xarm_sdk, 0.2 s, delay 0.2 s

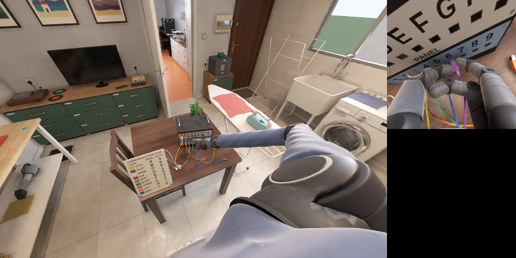R 766 -509 822, 65 -26 -72, -65 -67 -35, 0, tips 0 -7 167, 15 18 178, -15 -25 119. Base. Camera 124 -53 1737, 61 -39 -69, -54 -84 0
arm.set_servo_cartesian([765.8, -509.0, 822.1, -154.0, -37.1, -60.6])
arm.set_gripper_position(0)
arm.move_thumb(0.0, -7.4, 166.8)
arm.move_index(15.2, 18.2, 177.6)
arm.move_middle(-15.2, -25.0, 119.4)
base.move(0.0, 0.0, 0.0)

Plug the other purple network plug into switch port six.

arm.set_servo_cartesian([767.0, -510.1, 822.3, -153.8, -37.1, -60.8])
arm.move_thumb(0.0, -18.4, 166.7)
arm.move_index(15.2, 29.2, 177.6)
arm.move_middle(-15.2, -25.3, 119.5)
